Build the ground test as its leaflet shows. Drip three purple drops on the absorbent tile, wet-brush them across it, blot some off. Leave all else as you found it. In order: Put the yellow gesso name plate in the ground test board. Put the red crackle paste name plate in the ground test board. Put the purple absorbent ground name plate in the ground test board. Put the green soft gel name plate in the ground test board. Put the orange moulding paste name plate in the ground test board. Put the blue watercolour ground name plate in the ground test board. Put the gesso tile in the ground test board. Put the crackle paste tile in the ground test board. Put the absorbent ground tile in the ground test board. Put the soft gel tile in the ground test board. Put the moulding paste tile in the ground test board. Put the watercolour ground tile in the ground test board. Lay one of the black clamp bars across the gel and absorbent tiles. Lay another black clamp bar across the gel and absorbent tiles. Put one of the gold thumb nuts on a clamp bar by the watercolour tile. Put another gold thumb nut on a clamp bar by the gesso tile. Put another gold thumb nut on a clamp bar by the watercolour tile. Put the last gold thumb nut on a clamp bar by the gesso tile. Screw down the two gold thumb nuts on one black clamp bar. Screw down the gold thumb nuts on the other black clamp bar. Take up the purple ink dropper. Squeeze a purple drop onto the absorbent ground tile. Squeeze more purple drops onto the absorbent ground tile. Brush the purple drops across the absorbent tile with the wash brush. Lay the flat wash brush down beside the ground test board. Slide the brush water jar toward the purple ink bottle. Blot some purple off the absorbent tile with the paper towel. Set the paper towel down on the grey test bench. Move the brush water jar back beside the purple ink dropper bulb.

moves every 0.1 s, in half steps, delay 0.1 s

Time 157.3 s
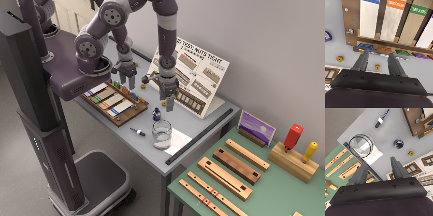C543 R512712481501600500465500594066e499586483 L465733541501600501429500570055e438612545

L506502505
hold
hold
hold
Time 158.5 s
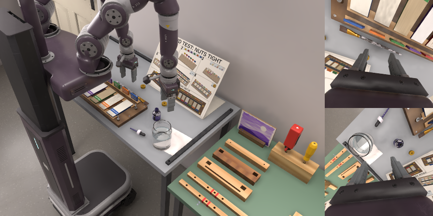C543 R513712482500600500465500594066e499586484 L465734560500600499413500550058e438612557

L488504634502446498500
L488504634502446500504
L486504633502448500500
L486504633504448500500
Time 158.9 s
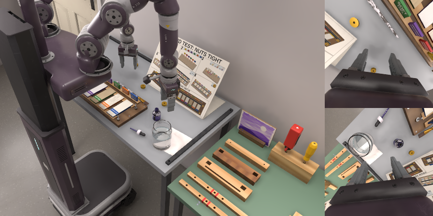C543 R513712482500600500465500594066e499586484 L463735588500600499401500513062e436614576

L488504635504446500500
L488504634502446500503
L486504633502448500500
L486502635502448500500
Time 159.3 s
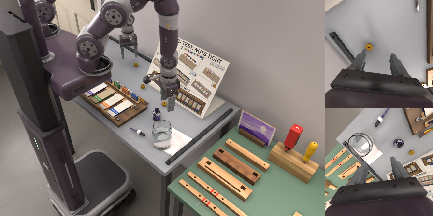C543 R513712482500600500465500594066e499586483 L461736617500600499403500475065e431619594

L488502635504448500500
L489504632504448500503
L490508618502454500500
L492512598502462500500
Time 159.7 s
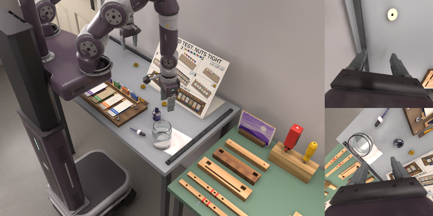C543 R513712482500600500465500594066e499586483 L459737645500600499419500441068e426629608

L493522562502476498500
L496528528504488498500
L499520508
L500506500
